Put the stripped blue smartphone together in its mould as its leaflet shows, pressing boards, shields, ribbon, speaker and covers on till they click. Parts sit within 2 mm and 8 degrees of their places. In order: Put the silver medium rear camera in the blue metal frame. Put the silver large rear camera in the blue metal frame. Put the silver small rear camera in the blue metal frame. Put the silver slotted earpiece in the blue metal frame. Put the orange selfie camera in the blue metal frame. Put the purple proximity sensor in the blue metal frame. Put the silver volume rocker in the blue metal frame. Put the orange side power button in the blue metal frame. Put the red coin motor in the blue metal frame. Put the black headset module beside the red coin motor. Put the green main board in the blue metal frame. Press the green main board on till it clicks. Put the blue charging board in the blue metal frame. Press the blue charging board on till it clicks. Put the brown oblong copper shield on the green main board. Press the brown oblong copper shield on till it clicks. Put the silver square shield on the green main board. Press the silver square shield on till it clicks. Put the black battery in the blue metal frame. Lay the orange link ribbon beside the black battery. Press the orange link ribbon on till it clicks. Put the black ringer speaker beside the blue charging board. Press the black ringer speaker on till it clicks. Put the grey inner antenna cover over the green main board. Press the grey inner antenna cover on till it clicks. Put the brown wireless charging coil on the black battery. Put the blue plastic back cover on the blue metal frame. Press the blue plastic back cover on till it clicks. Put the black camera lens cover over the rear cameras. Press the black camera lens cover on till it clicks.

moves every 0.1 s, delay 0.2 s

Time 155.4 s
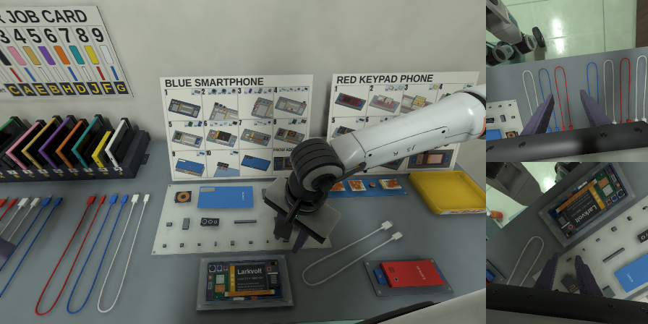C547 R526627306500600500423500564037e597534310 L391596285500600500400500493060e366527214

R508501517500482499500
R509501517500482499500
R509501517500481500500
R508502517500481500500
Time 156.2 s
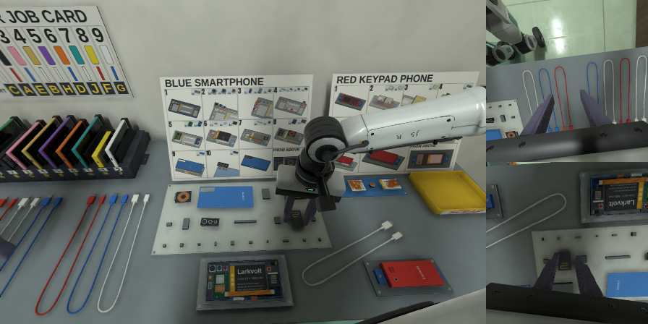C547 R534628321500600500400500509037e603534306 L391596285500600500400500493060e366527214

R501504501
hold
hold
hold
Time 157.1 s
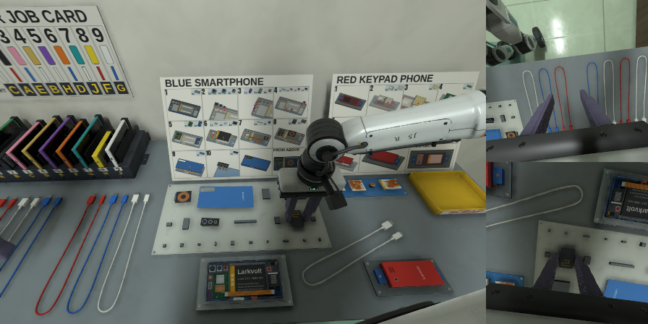C547 R535631323500600501400500495037e603535306 L391596285500600500400500493060e366527214

hold
hold
R500500500500500500497
hold
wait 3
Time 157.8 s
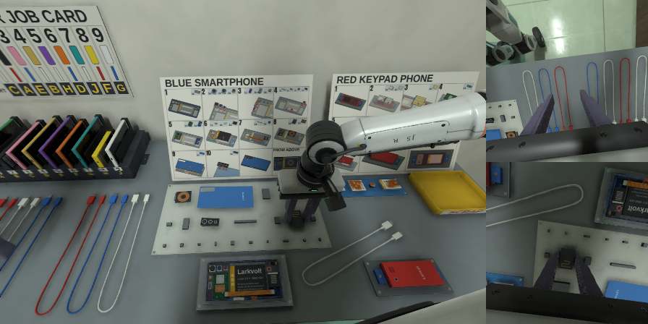C547 R535632323500600501400500495037e603535307 L391596285500600500400500493060e366527214

R500500500500500500497
hold
R500500500500500500497
hold
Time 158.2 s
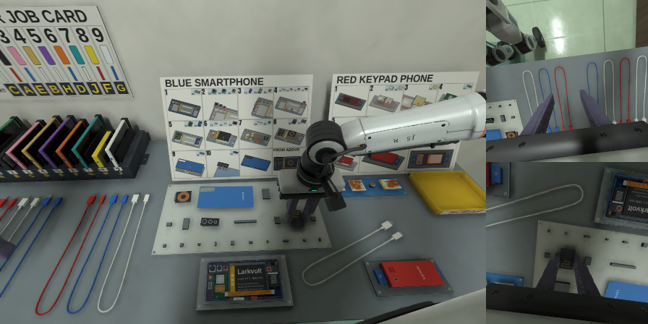C547 R535632323500600501400500495032e603535307 L391596285500600500400500493060e366527214

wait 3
R500497500
R498494499
R491492493
R483492485
R474493478
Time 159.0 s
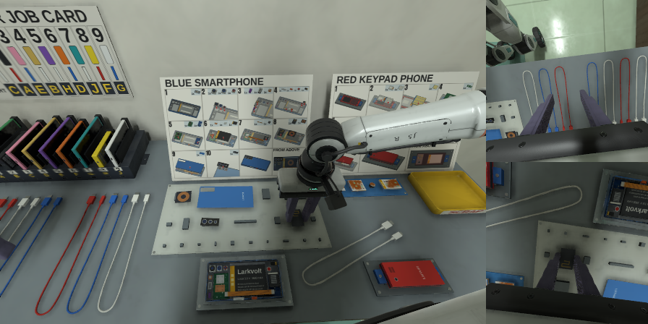C547 R533630322499600501400499495031e602534307 L391596285500600500400500493060e366527214

R467494473
R464496470
R464498469e463500516
R464499469e459498515
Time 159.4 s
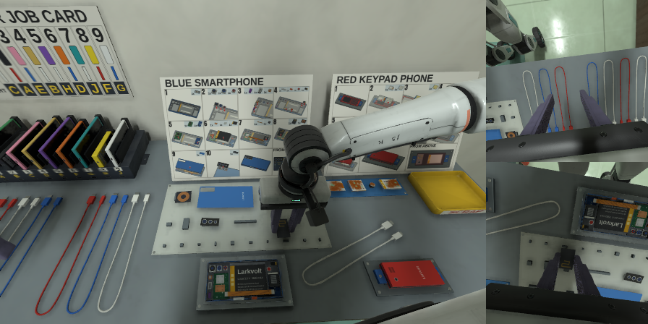C547 R520627310500600501400500495031e591534313 L391596285500600500400500493060e366527214

R464499470
R464499469
R464500469
R465501470
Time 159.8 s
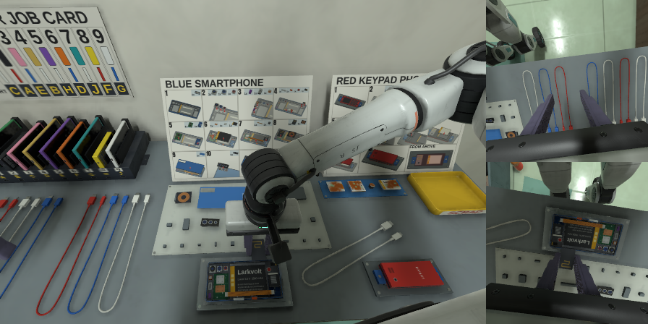C546 R504627297500600501400500495031e572535319 L391596285500600500400500493060e366527214

R467502472
R473503477
R480504484
R489505492
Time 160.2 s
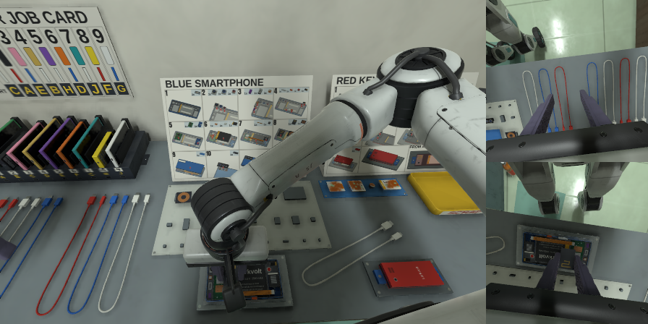C547 R491628285500600501400500495031e553538319 L391596285500600500400500493060e367527214

R497505498
R500503500
R501501500
hold
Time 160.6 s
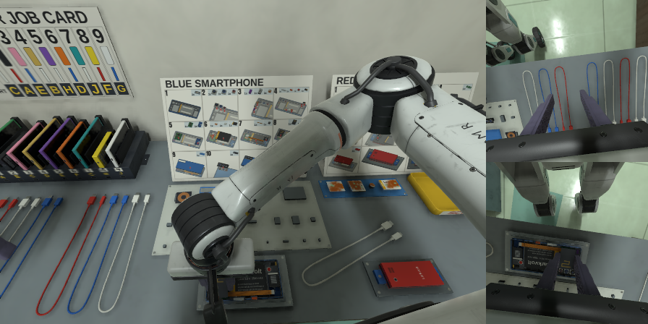C547 R488630283500600501400500495031e550540319 L391596285500600500400500493060e366527214

hold
hold
R500502500
R500504500
hold
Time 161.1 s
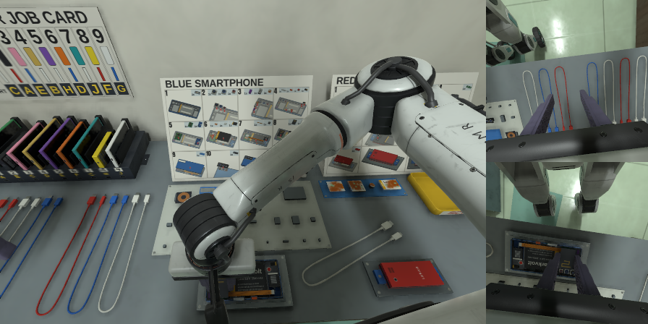C547 R488630283500600501400500495031e550540319 L391596285500600500400500493060e366527214

R500501500500500500504
hold
hold
hold
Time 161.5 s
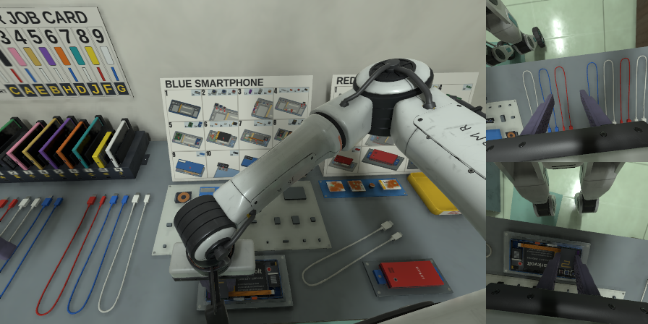C547 R488631283500600501400500495033e550541319 L391596285500600500400500493060e366527214

hold
hold
R500498500
R500497500
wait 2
R500500500500500500465
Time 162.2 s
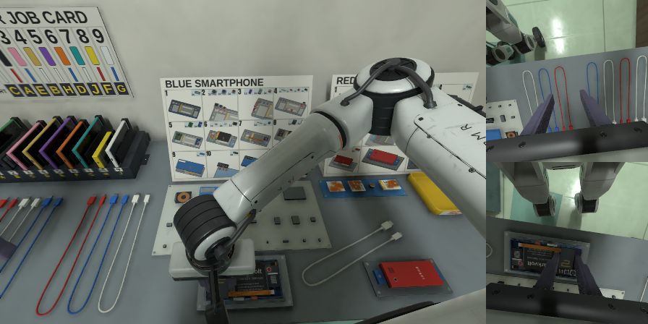C547 R488630283500600501400500495035e550540319 L391596285500600500400500493060e366527214

hold
hold
hold
hold
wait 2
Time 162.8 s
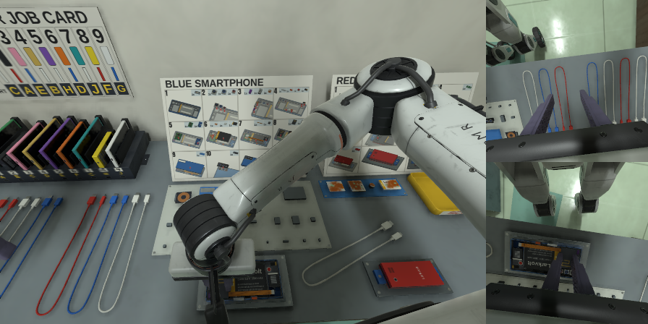C547 R488630283500600501400500495010e550540319 L391596285500600500400500493060e366527214

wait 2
R500501500
R500503500
R500505500
R500507500
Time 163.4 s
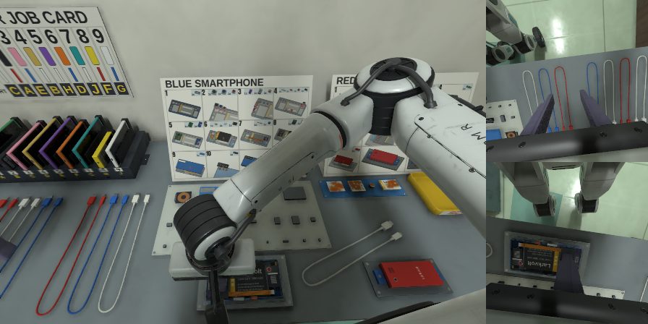C547 R488630283500600501400500495000e550540319 L391596285500600500400500493060e366527214

R500510500
R500512500
hold
hold
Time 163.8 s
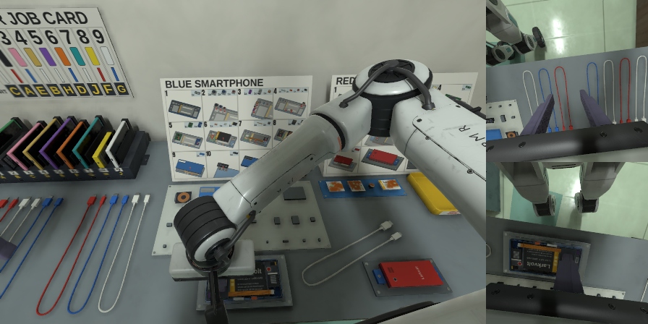C546 R488631283499600501400500495000e549541319 L391596286500600500400500493060e366527215

R500508500
R500506500
R500504500
R500502500
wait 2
R500498500
R499495501500502500500
R496494507500508500500
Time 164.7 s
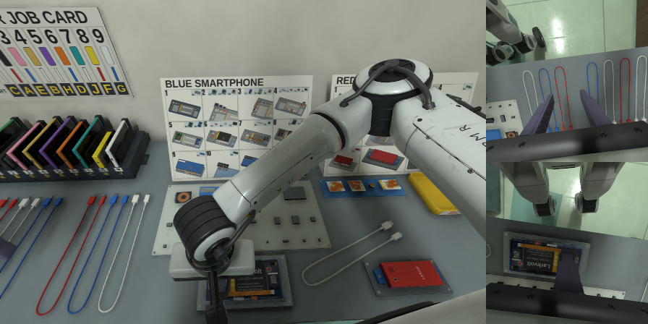C546 R488631283500600501400500495000e550541319 L391596286500600500400500493060e366527214

R493495514500514500540e500496500
R489496521500517500540e499496500
R486497525500518500540
R485498527500518500540
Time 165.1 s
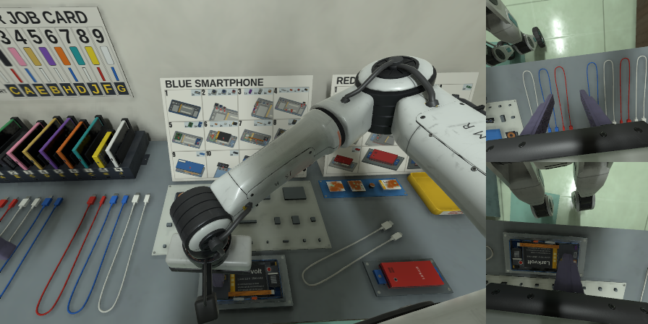C546 R486629286500600501400500507000e550539319 L391596285500600500400500493060e366527214

R485499527500518500530
R485500527500518501500
R485500527501518501500
R485499527501518500500
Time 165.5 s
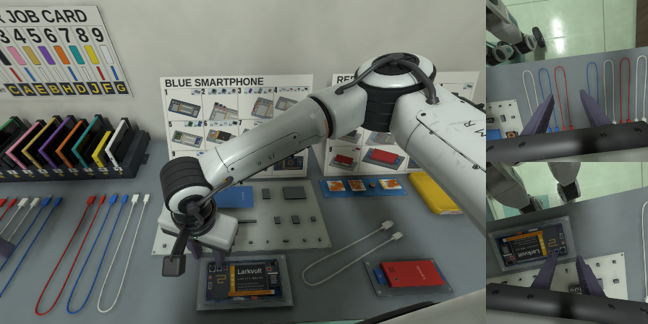C547 R479627298500600500407500537042e548540319 L391595286500600500400500493060e366527214

R485499527500518500500
R486500528500518500500
R486501528501518500500
R485501527501518501500
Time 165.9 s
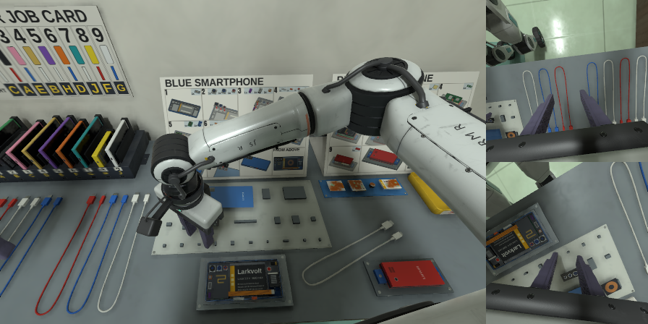C547 R473627310500600500421500561042e544541318 L391595286500600500400500493060e366527214

R485501527501518501500
R485501527501518500500
R485501527500518500500
R486501527500517501500
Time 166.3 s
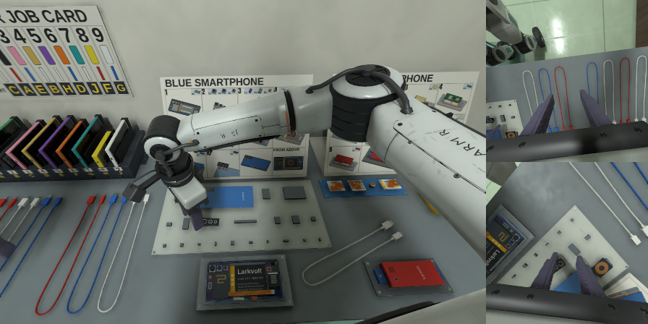C547 R466627322500600500440500580042e538543316 L391595285500600500400500493060e366527214

R486502527501517501500
R486503524501518500500
R487503522501518500500
R491503516501518500500
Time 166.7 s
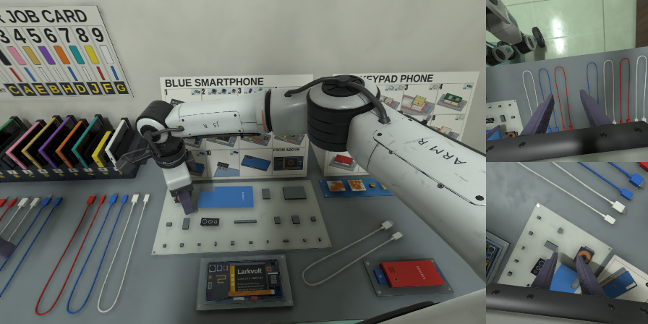C547 R460628334500600500464500593042e529545313 L391595285500600500400500493060e366527214

R495504510501516500500
R498502505501510500500
R499501502
hold
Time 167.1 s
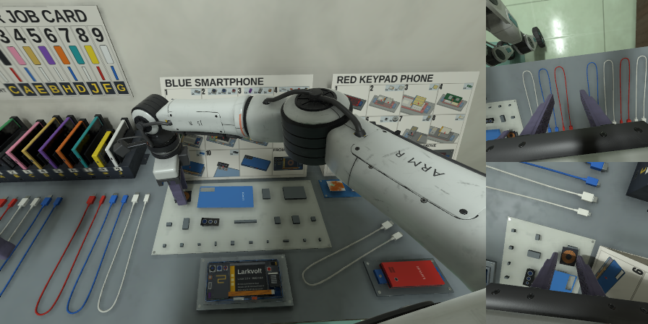C547 R457629340501600500488501599042e523547310 L391595285500600500400500493060e366527214

R500500500
hold
R500502501
R500504500
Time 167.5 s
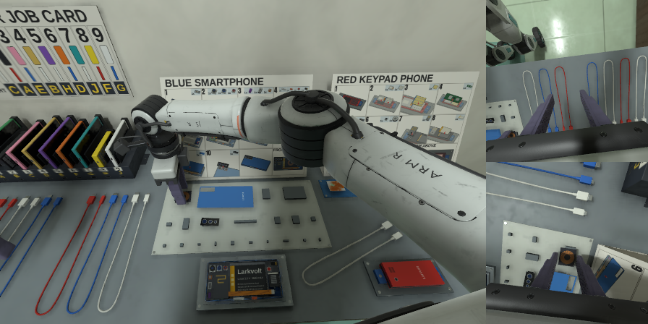C547 R456629340501600500489500599042e523547310 L391595285500600500400500493060e366527214

R500504500
R500504500
R500504500
R500504500
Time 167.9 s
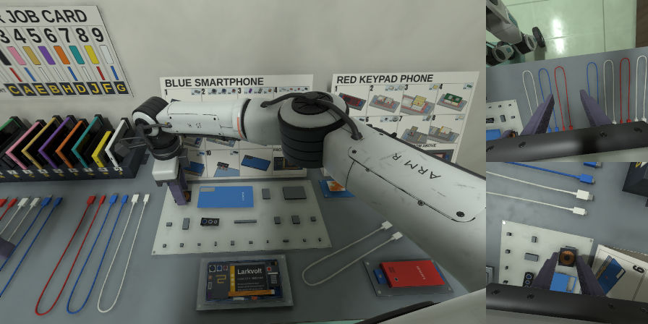C547 R456631340501600500489500599042e523548310 L391595285500600500400500493060e366527214

R500503500
hold
hold
R500500500500500500497
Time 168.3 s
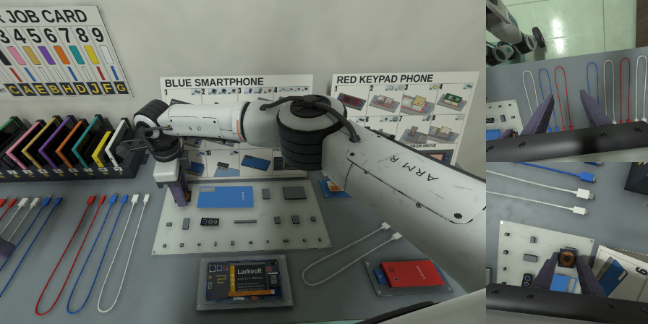C547 R456632340501600500489500599042e523548309 L391595285500600500400500493060e366527214

hold
hold
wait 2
R500500500500500500497
hold
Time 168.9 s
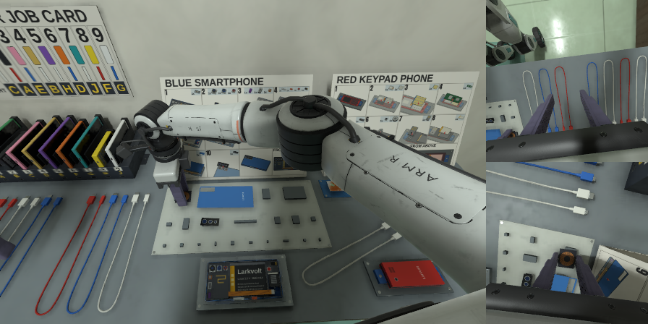C547 R456632340501600500489500599039e523549309 L391595285500600500400500493060e366527214

R500500500500500500497
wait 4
R500497500
R501494499
R508492491500501501500
R517492480
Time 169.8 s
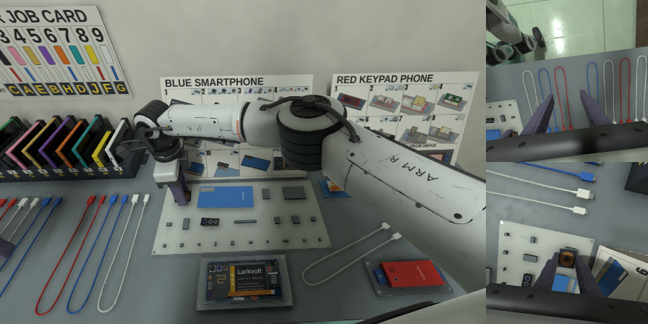C547 R457631340501600500489500599037e523548310 L391596285500600500400500493060e366527214

R527492470500501500500
R533494462
R536496459499501499500
R536498458499501499500e536488508
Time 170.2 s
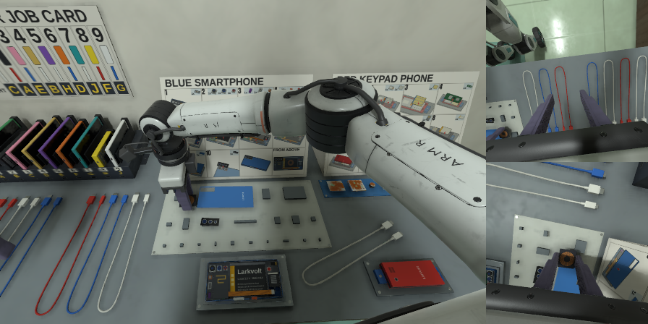C547 R465628330500600501491499600037e540543317 L391595285500600500400500493060e366527214

R536499459499501499500 Le500500500
R537499459499502499500
R536499459
R536501458
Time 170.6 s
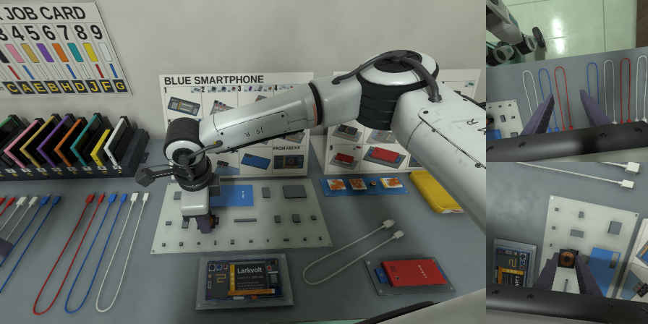C547 R481627312500600501492499600037e554537319 L391595286500600500400500493060e367527214

R535501460499501499500
R534502462
R527502468499501499500
R519503477
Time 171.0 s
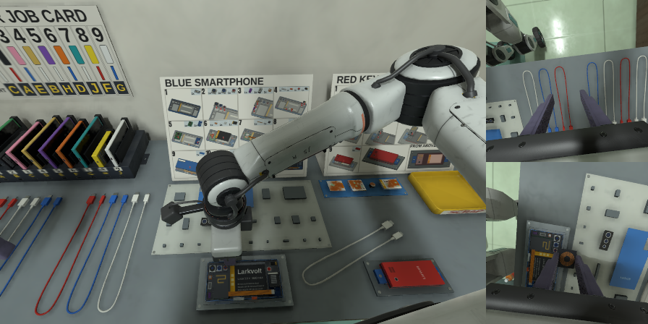C547 R496627295500600501494499600037e564537319 L391595285500600500400500493060e366527214

R511505488
R504505496
R500503499
hold
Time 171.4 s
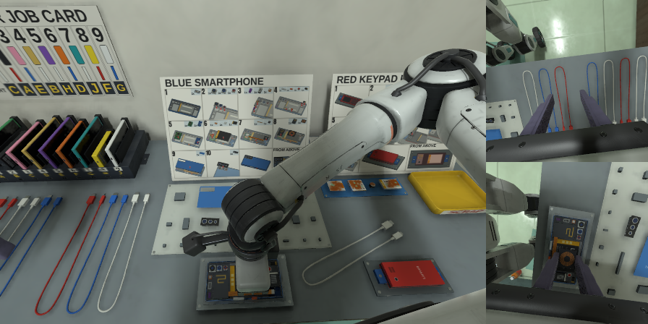C547 R503629287500600501494499600037e566538319 L391595285500600500400500493060e366527214

R500501500
hold
hold
hold
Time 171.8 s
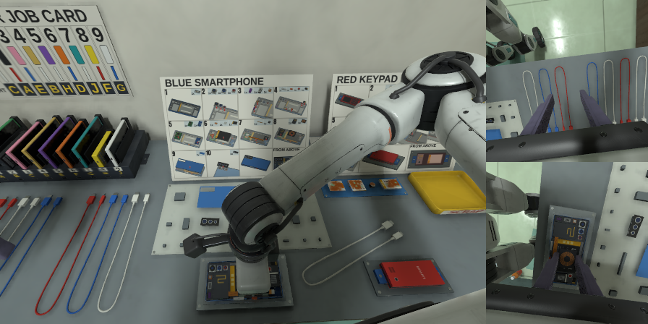C547 R503629287501600501494500600037e566539319 L391595285500600500400500493060e366527214

R500501501
R500502501
R500502501
hold
hold
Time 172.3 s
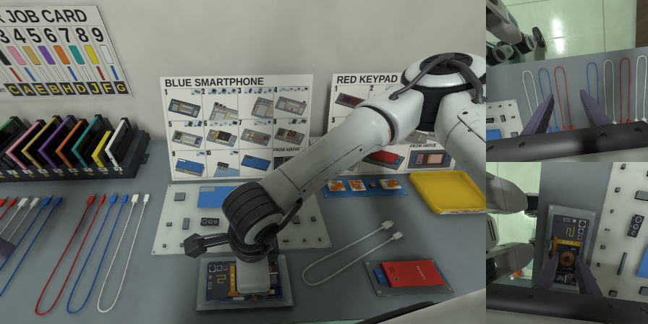C547 R503630287501600500494500600037e566539319 L391595285500600500400500493060e366527214

hold
hold
hold
R500500499
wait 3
R500500500500501500504
hold
hold
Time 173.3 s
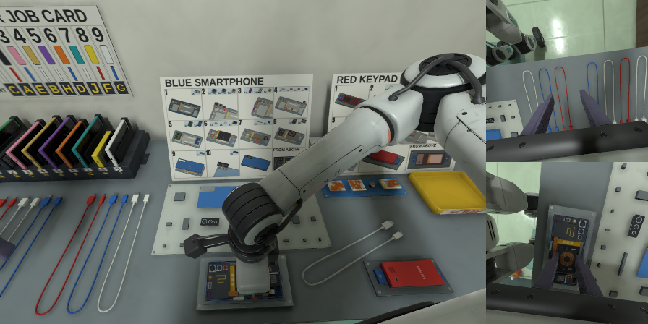C547 R503630287501600501495500600037e566539319 L391595285500600500400500493060e366527214

hold
hold
hold
hold
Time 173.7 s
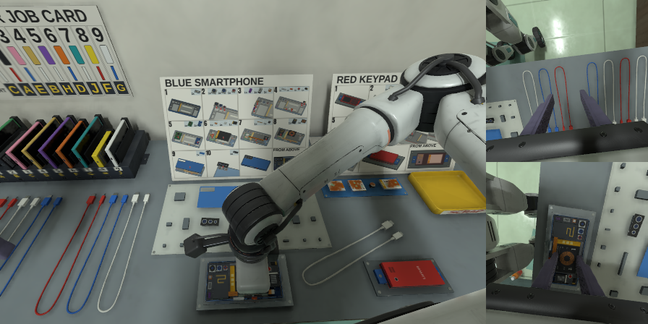C547 R503630287501600500495500600041e566539319 L391595285500600500400500493060e366527214

R500497500
R500494502
R496493513
R492494527500500500537
R488496541
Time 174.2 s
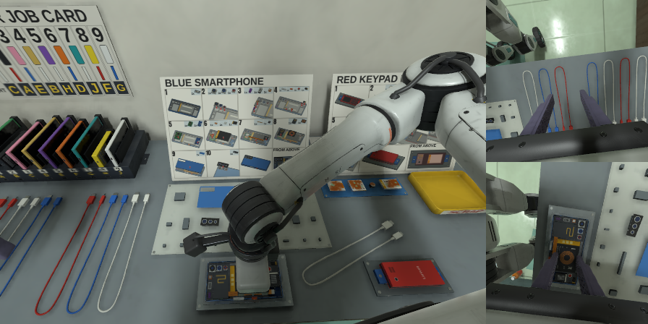C547 R503628288501600500495500600041e567538319 L391595285500600500400500493060e366527214

R486498548500501500500
R485499551
R484500552
R484501552
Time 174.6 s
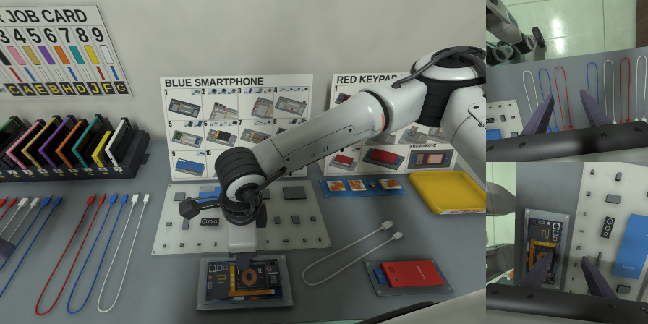C547 R497627306501600500496500600078e567537319 L391595285500600500400500493060e366527214

R485501551501501501500
R486502548
R487504542501501500500
R490505531501501500500
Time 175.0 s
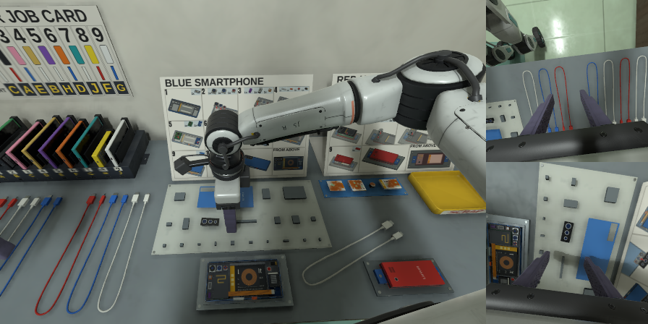C547 R491627326501600500497500600078e563539319 L391595285500600500400500493060e366527214

R494505520
R498504509
hold
R499500500
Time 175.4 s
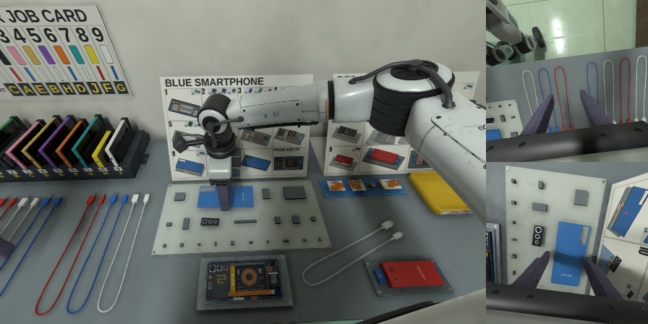C547 R487629340501600500498500600078e556542319 L391595285500600500400500493060e366527214

hold
hold
R500502500
R500504500
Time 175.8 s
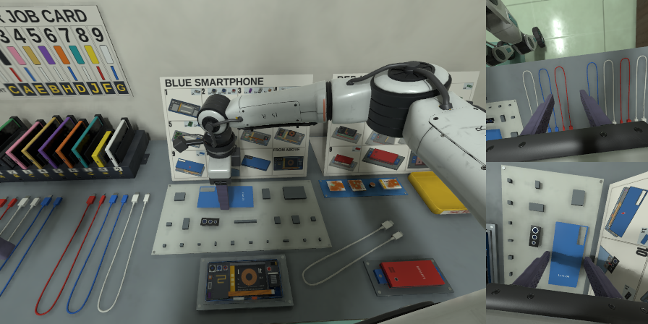C547 R487629340501600501498499600078e556542319 L391595285500600500400500493060e366527214

R499505500
R499504500
R500504500
R500504500
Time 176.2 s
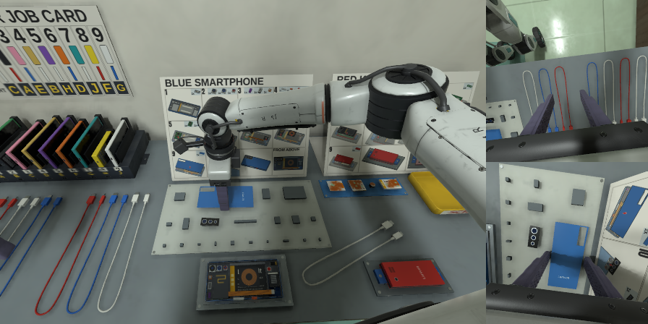C547 R487631340501600501498499600078e555543319 L391595285500600500400500493060e366527214

hold
hold
R501500500500500500497
hold
R500500500
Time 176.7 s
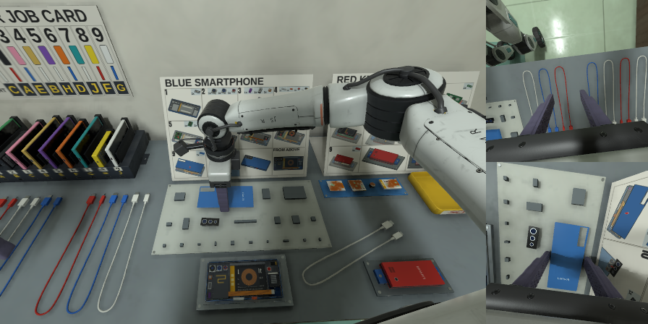C547 R487632340501600501498499600078e555543319 L391595285500600500400500493060e366527214

R499500500500500500497
hold
R500500499500500500497
hold
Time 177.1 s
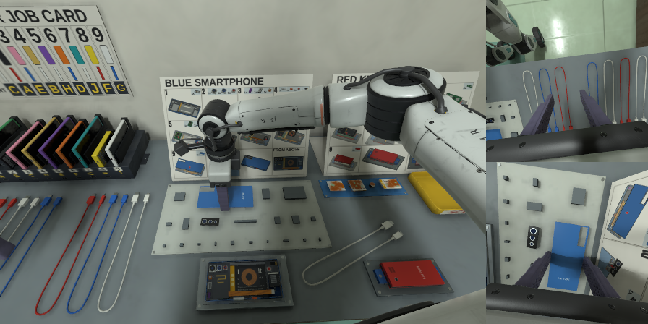C547 R487632340501600501498499600073e555543319 L391595285500600500400500493060e366527214

hold
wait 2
R500497500
R501494499
R503491489e505491501
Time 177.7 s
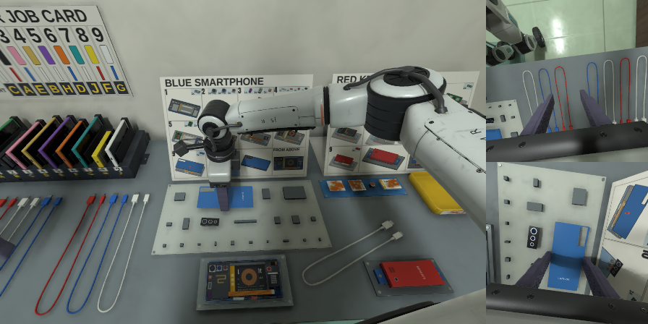C547 R487632340501600501498499600073e555543319 L391595285500600500400500493060e366527214

R505490476e510488501
R509491463500499500500
R512494455
R512496451499499500500
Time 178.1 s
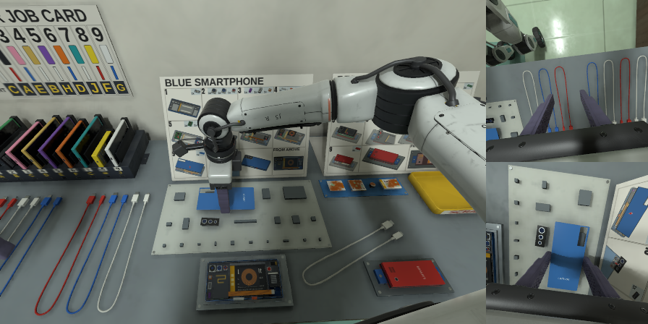C547 R488628333500600501498499600073e560539320 L391595285500600500400500493060e367527214

R511497450
R512499450
R512500450499499499500
R512500451
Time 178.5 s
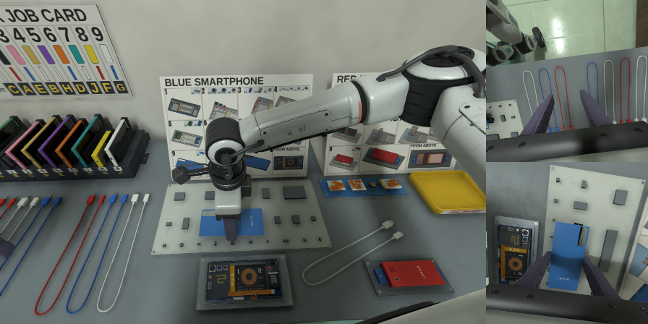C547 R493626312500600501496499600073e565537319 L391595285500600500400500493060e366527214

R511501453499499500500e495500500
R509503461499499500500e494501501
R506504472e493503500
R504505486
